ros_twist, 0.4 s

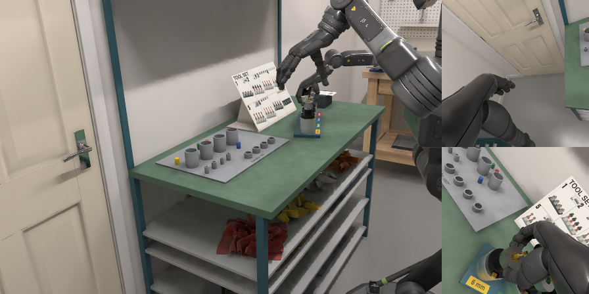R 413 -467 157, 0 0 -100, 100 2 0, 37, tips 15 19 124, 24 70 125, 6 71 126, -10 40 65, -22 39 59. L 406 291 423, 0 0 -100, -97 -25 0, 96, tips 15 12 123, 21 -106 124, 4 -106 125, -13 -107 122, -28 -104 102. Base. Camera 362 1362 668, 23 -90 -37, -97 -23 -5

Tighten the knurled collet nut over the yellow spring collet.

right_twist: {linear: {x: 0.000, y: 0.001, z: -0.002}, angular: {x: 0.01, y: 0.02, z: -0.95}}
right_gripper: {position: 0.020}
right_thumb: {thumb_x: 0.001, thumb_y: 0.017, thumb_z: -0.004}
right_index: {index_x: -0.001, index_y: -0.013, index_z: -0.003}
right_middle: {middle_x: -0.002, middle_y: -0.011, middle_z: -0.005}
right_ring: {ring_x: 0.000, ring_y: 0.000, ring_z: -0.007}
right_little: {little_x: 0.002, little_y: 0.001, little_z: -0.006}
left_twist: {linear: {x: 0.000, y: 0.000, z: 0.000}, angular: {x: 0.00, y: 0.00, z: 0.00}}
left_gripper: {position: 0.096}
left_thumb: {thumb_x: 0.000, thumb_y: 0.000, thumb_z: 0.000}
left_index: {index_x: 0.000, index_y: 0.000, index_z: 0.000}
left_middle: {middle_x: 0.000, middle_y: 0.000, middle_z: 0.000}
left_ring: {ring_x: 0.000, ring_y: 0.000, ring_z: 0.000}
left_little: {little_x: 0.000, little_y: 0.000, little_z: 0.000}
cmd_vel: {linear: {x: 0.000, y: 0.000}, angular: {z: 0.000}}
